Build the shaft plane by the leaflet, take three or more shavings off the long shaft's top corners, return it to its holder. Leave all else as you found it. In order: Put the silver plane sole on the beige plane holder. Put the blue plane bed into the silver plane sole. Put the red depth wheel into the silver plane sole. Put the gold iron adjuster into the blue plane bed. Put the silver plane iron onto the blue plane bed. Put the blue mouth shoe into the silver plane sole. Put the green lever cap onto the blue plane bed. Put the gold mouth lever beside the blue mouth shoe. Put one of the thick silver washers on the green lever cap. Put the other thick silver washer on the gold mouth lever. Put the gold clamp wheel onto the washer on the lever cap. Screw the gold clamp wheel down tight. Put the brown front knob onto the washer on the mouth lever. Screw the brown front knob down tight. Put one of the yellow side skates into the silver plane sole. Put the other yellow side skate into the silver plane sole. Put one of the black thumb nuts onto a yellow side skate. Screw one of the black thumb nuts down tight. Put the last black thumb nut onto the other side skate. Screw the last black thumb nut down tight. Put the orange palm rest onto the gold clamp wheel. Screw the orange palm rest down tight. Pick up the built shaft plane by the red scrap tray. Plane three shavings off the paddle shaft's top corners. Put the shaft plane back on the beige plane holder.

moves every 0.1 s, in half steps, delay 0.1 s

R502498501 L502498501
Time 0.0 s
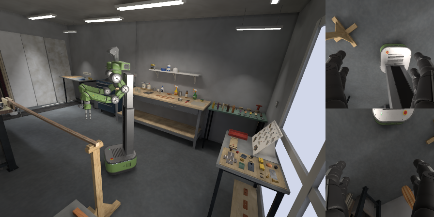C518 R251666712500600500546500411126t518426647i518574647m482574647r482426647e314619755 L305666630500600500455500589126t518574647i518426647m482426647r482574647e366623672

E508498
E528493
R502500501 L502500501 E557486
E589478
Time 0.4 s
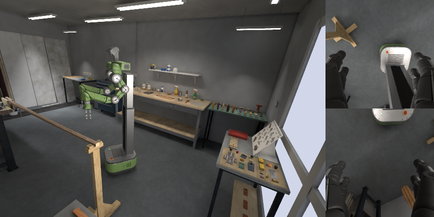C518 R251666712500600500545500411126t518426647i518574647m482574647r482426647e314619755 L305666630500600500455500589126t518574647i518426647m482426647r482574647e366623672

E618470
E639465
E652462
E656461
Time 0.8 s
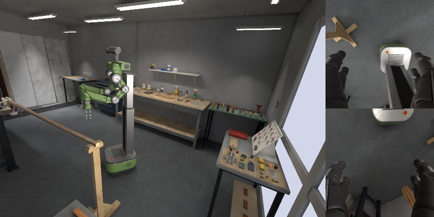C518 R251666712500600500545500411126t518426647i518574647m482574647r482426647e314619755 L305666630500600500455500589126t518574647i518426647m482426647r482574647e366623672

E650462
E634466
E610472
E579480
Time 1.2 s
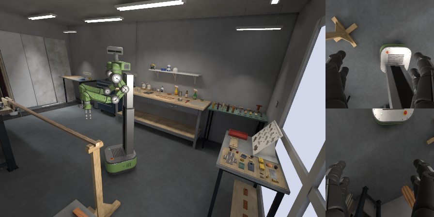C518 R251666712500600500545500411126t518426647i518574647m482574647r482426647e314619755 L305666630500600500455500589126t518574647i518426647m482426647r482574647e366623672

E546489
hold
hold
hold
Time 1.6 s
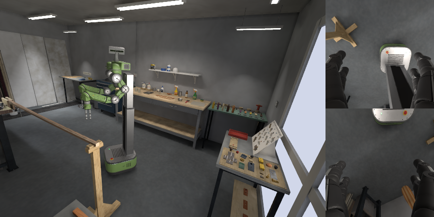C518 R251666712500600500545500411126t518426647i518574647m482574647r482426647e314619755 L305666630500600500455500589126t518574647i518426647m482426647r482574647e366623672

hold
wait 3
Le498506499
hold
hold
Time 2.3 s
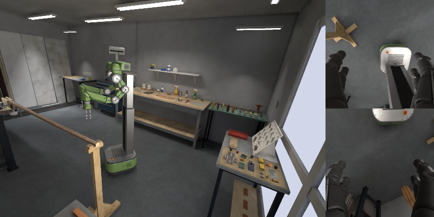C518 R251667712500600500545500411126t518426647i518574647m482574647r482426647e314619755 L305666630500600500455500589126t518574647i518426647m482426647r482574647e366623672

hold
hold
B500501501
B499504507
B497510516
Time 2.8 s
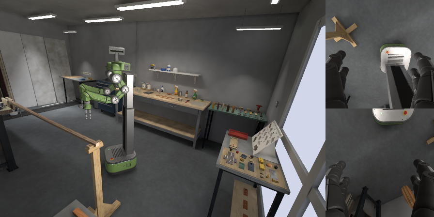C518 R251666712500600500546500411126t518426647i518574647m482574647r482426647e314619755 L305666630500600500454500589126t518574647i518426647m482426647r482574647e366623672

B495517526
B494524536
B492529545
B490534553
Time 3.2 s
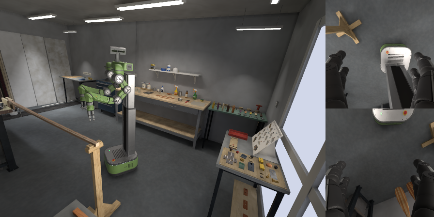C518 R259667696500600500554500416126t518426647i518574647m482574647r482426647e317619746 L320666619500600500447501584126t518574647i518426647m482426647r482574647e375623667

B488539560
B487543566
B486545571
B484547575
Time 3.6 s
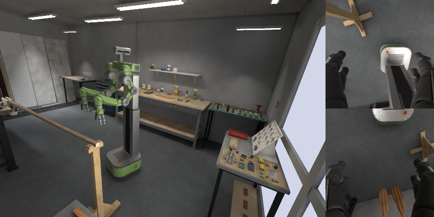C518 R280667663500600500569500427126t518426647i518574647m482574647r482426647e327619724 L354666599500600500432500573126t518574647i518426647m482426647r482574647e398623658

B484550578
B484551579
B484550579
B484549578
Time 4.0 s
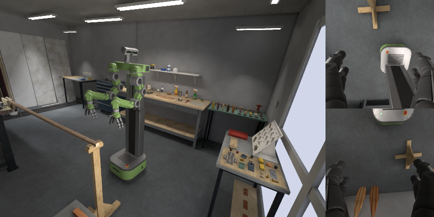C518 R315666629500600500584500446126t518426647i518574647m482574647r482426647e345619700 L403666584500600500416500554126t518574647i518426647m482426647r482574647e431623652

B484548575
B485546571
B487542566
B489538560
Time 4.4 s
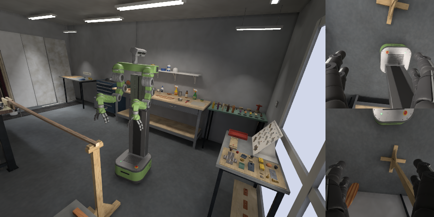C518 R355666606500600500594500466126t518426647i518574647m482574647r482426647e368619682 L450667582500600500406500534126t518574647i518426647m482426647r482574647e463623654

B490533553
B491528544
B493523536
B496517526
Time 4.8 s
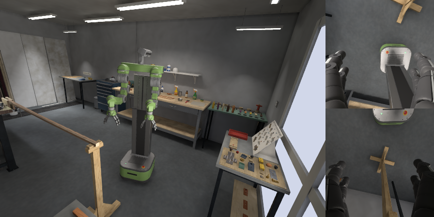C518 R384666595500600500598500481126t518426647i518574647m482574647r482426647e387619672 L482667586500600500402500520126t518574647i518426647m482426647r482574647e484623660

B498510516
B499504507
B502502506
B508505511
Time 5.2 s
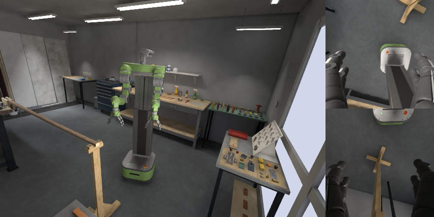C518 R392666593500600500599500485126t518426647i518574647m482574647r482426647e394619669 L490666589500600500401500515126t518574647i518426647m482426647r482574647e492623663

B513509520
B518512529
B523516537
B528520544
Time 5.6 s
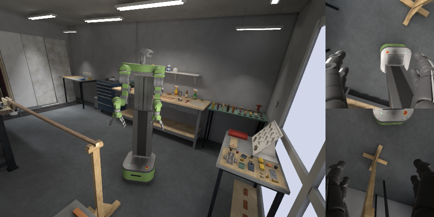C518 R402666584500600500600500492126t518426647i518574647m482574647r482426647e398619660 L500666586501600500400501508126t518574647i518426647m482426647r482574647e496623660

B532523551
B535525558
B538528564
B541530569
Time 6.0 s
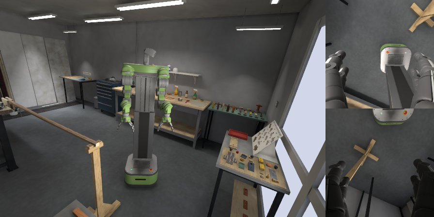C518 R430666562500600500600500508126t518426647i518574647m482574647r482426647e412619639 L526666580500600500400500492126t518574647i518426647m482426647r482574647e509623653

B543532572
B545534576
B547536579
B549537581
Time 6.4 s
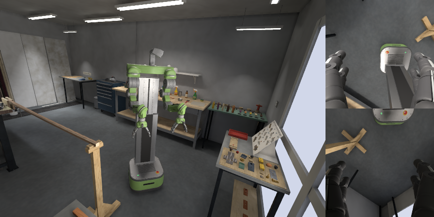C518 R472667540500600500595500531126t518426647i518574647m482574647r482426647e437619612 L562666580500600500405500469126t518574647i518426647m482426647r482574647e528623648

B549537581
B549537581
B547536580
B546535579
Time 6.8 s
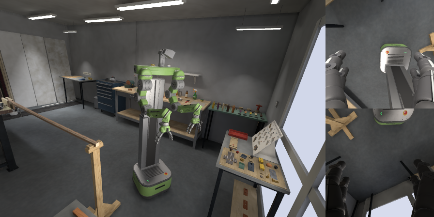C518 R524667529500600500585500553126t518426647i518574647m482574647r482426647e471619589 L601667589500600500415500447126t518574647i518426647m482426647r482574647e551623647

B545534575
B543532571
B540530567
B537527562
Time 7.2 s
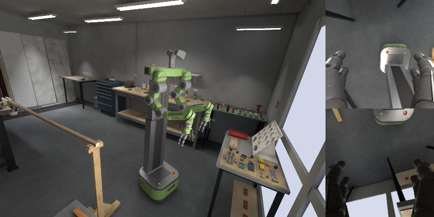C518 R572666530500600500570500571126t518426647i518574647m482574647r482426647e508619577 L634666606500600500430500429126t518574647i518426647m482426647r482574647e572623651

B534525556
B531521550
B526518543
B521515535
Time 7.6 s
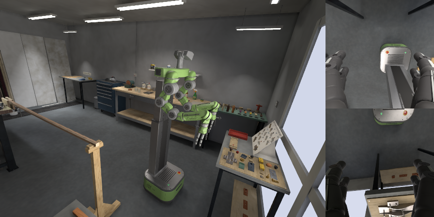C518 R607666538500600500558500582126t518426647i518574647m482574647r482426647e536619573 L654667623500600500442500418126t518574647i518426647m482426647r482574647e587623657

B516512527
B512508519
B507504510
hold
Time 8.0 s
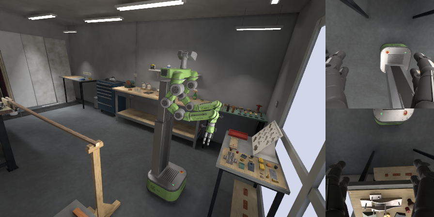C518 R621666543500600500551500586126t518426647i518574647m482574647r482426647e551619573 L663667632500600500449500414126t518574647i518426647m482426647r482574647e593623662

hold
hold
hold
hold
